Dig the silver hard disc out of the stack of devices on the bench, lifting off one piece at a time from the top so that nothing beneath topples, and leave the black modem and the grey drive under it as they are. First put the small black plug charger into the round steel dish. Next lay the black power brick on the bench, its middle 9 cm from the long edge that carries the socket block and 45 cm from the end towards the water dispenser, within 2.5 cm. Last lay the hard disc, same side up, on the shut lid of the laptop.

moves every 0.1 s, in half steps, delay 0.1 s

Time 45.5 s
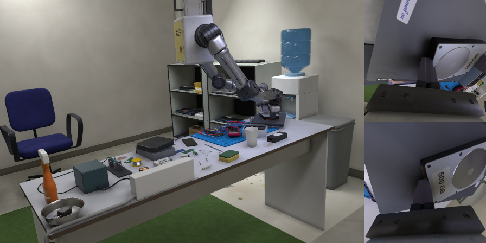C514 R642638774499593537498463593000e588576700 L640638813502592462504462408000e560575836

R498502513 L499500484
R497502500 L499500496
R498502486 L498498510
R500498473 L498494524497500500500
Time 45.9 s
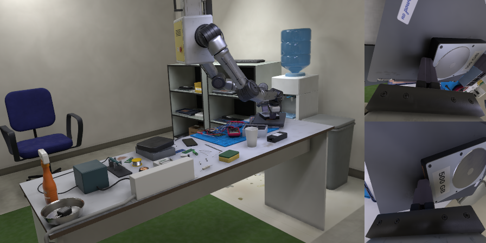C514 R642638774499592538498462592000e587576699 L640638814502592461503461408000e560575836

R501486463 L497484535
R503470465501500499540 L500470535500500500540
R503452468500500500540 L500454533500500500540
R501438472500500500540 L499438528500500500540e488498525
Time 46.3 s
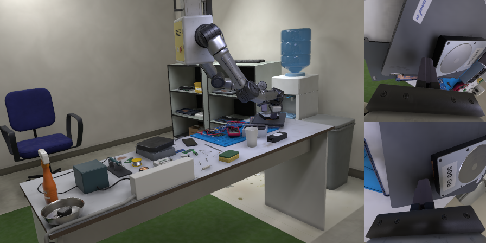C514 R642635767499592539498461592000e586577692 L640634820502592460503460408000e559575841

R502426476500500500540 L499426525500500500540e489498524
R501420480500500500540 L499420520500500500540e493494522
R501424486500500500540 L499424514499500501540
R502438490501500501540 L500436511499500501540
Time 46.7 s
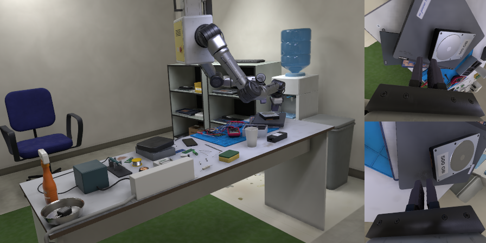C514 R642619762500592539498461592014e587574684 L640619825502592460503460408018e557574846

R502464493501500501540 L498464507500500500540
R500488497500498500540 L500490503500500500540
R499500501499498501540 L499502499500500500540
R499502501499500501540 L501500499500500500540
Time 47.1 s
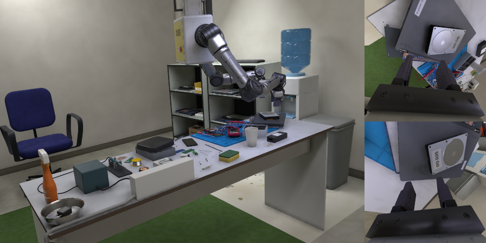C514 R643610760499592539497461592050e589573681 L640610827502592460503460408054e557573849

R500500500500500500535
L500500500
hold
hold
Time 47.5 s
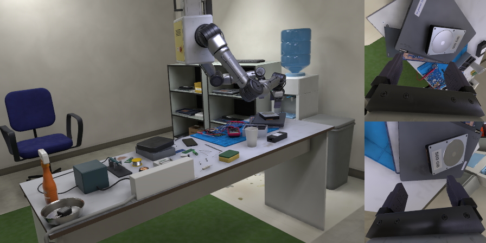C514 R643611760499592539497461592086e589573681 L640610827502592460503460408090e557573849

hold
hold
hold
hold
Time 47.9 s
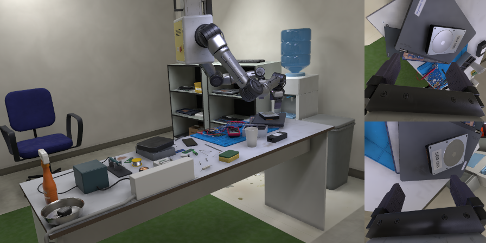C514 R643611760499592539497461592094e589573681 L640610827502592460503460408094e557573849

hold
hold
hold
hold
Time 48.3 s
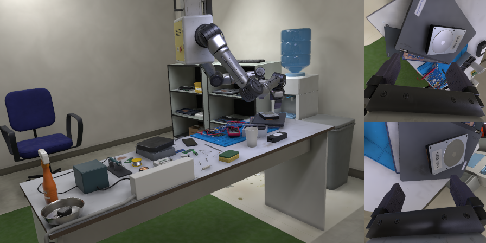C514 R643611760499592539497461592094e589573681 L640610827502592460503460408094e557573849

done
